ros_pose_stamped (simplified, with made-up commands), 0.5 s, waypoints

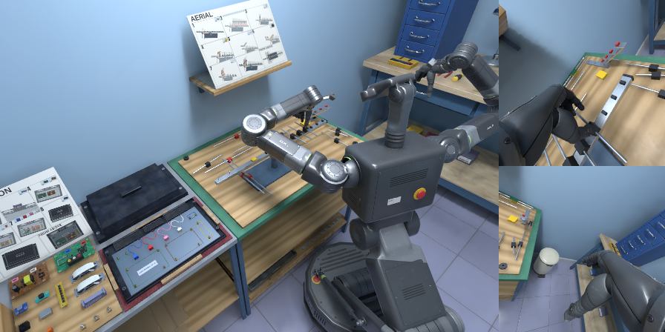R 357 -359 1126, 11 -1 -99, 99 -10 11, 96, tips 15 -12 123, 21 106 124, 4 106 125, -13 107 122, -28 104 102. L 507 117 968, 1 0 -100, -100 8 -1, 19, tips 14 -23 124, 15 -70 125, 7 -43 73, -10 -41 65, -21 -39 60. Base. Camera -572 654 1739, 73 -17 -66, -28 -96 -6
right_pose: {position: {x: 0.3569, y: -0.3587, z: 1.1256}, orientation: {x: 0.740, y: 0.671, z: 0.037, w: 0.039}}
right_gripper: {position: 0.0960}
right_thumb: {thumb_x: 0.0150, thumb_y: -0.0121, thumb_z: 0.1231}
right_index: {index_x: 0.0211, index_y: 0.1057, index_z: 0.1242}
right_middle: {middle_x: 0.0040, middle_y: 0.1064, middle_z: 0.1253}
right_ring: {ring_x: -0.0125, ring_y: 0.1067, ring_z: 0.1216}
right_little: {little_x: -0.0282, little_y: 0.1044, little_z: 0.1022}
left_pose: {position: {x: 0.5071, y: 0.1171, z: 0.9679}, orientation: {x: -0.679, y: 0.734, z: -0.004, w: 0.002}}
left_gripper: {position: 0.0188}
left_thumb: {thumb_x: 0.0143, thumb_y: -0.0226, thumb_z: 0.1241}
left_index: {index_x: 0.0150, index_y: -0.0699, index_z: 0.1254}
left_middle: {middle_x: 0.0066, middle_y: -0.0429, middle_z: 0.0734}
left_ring: {ring_x: -0.0099, ring_y: -0.0408, ring_z: 0.0651}
left_little: {little_x: -0.0211, little_y: -0.0392, little_z: 0.0598}
base: {forward: 0.0000, left: 0.0000, turn_left: 0.000}

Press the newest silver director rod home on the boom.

right_pose: {position: {x: 0.3569, y: -0.3584, z: 1.1257}, orientation: {x: 0.740, y: 0.671, z: 0.037, w: 0.039}}
right_thumb: {thumb_x: 0.0149, thumb_y: -0.0120, thumb_z: 0.1231}
right_index: {index_x: 0.0211, index_y: 0.1056, index_z: 0.1243}
right_ring: {ring_x: -0.0126, ring_y: 0.1067, ring_z: 0.1216}
right_little: {little_x: -0.0282, little_y: 0.1043, little_z: 0.1022}
left_pose: {position: {x: 0.5073, y: 0.1163, z: 0.9474}, orientation: {x: -0.681, y: 0.733, z: -0.001, w: 0.003}}
left_gripper: {position: 0.0173}
left_thumb: {thumb_x: 0.0155, thumb_y: -0.0241, thumb_z: 0.1244}
left_index: {index_x: 0.0150, index_y: -0.0693, index_z: 0.1253}
left_middle: {middle_x: 0.0065, middle_y: -0.0430, middle_z: 0.0737}
left_ring: {ring_x: -0.0099, ring_y: -0.0399, ring_z: 0.0659}
left_little: {little_x: -0.0207, little_y: -0.0392, little_z: 0.0598}
